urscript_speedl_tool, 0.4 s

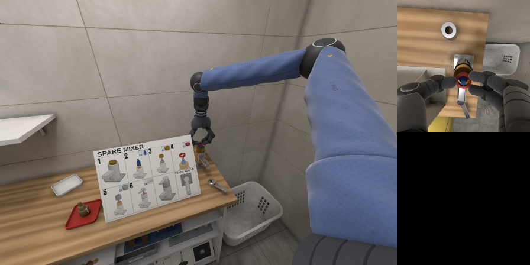R 11 460 710, 0 100 1, 94 0 33, 23, tips 0 -25 159, 15 19 160, -15 21 160. Base. Camera 615, 0 48 88, 100 0 0

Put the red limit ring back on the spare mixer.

speedl(in_tool([0.001, -0.001, 0.005, 0.00, 0.00, 0.00]), a=5)
rq_move(241)
set_thumb([0.000, 0.000, 0.000])
set_index([0.000, 0.000, 0.000])
set_middle([0.000, 0.000, 0.000])
set_base([0.000, 0.000, 0.000])
